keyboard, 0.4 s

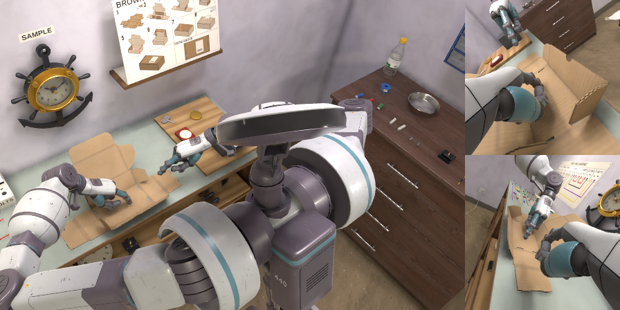R -61 1291 1077, -30 95 -8, -91 -31 -27, 0, tips 45 95 117, 40 136 150, 7 50 80. L -310 1356 931, 2 100 1, -82 2 -58, 0, tips 45 -96 117, 41 -138 149, 8 -50 80. Base. Camera 1367, 8 74 67, 99 -11 0

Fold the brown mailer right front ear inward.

R> d32 f17 s16 i2 q19 l5 L> index -1 2 1
